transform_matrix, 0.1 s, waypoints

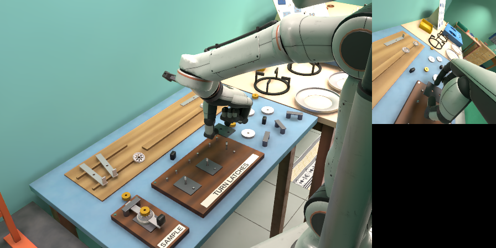R 501 18 67, 1 0 -100, 37 -93 0, 23, tips 24 36 155, 24 96 157, 9 64 89, -14 61 79, -31 60 72. Base. Camera -288 490 736, 75 -34 -57, -44 -90 -4
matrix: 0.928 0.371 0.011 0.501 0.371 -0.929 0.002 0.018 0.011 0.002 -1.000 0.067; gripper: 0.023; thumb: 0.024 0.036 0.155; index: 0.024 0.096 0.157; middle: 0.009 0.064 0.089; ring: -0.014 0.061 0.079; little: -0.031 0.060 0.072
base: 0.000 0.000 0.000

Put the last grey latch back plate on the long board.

matrix: 0.930 0.369 -0.006 0.468 0.369 -0.930 0.002 0.017 -0.005 -0.004 -1.000 0.056; gripper: 0.006; thumb: 0.025 0.044 0.153; index: 0.025 0.089 0.154; middle: 0.009 0.064 0.088; ring: -0.015 0.061 0.079; little: -0.030 0.059 0.073
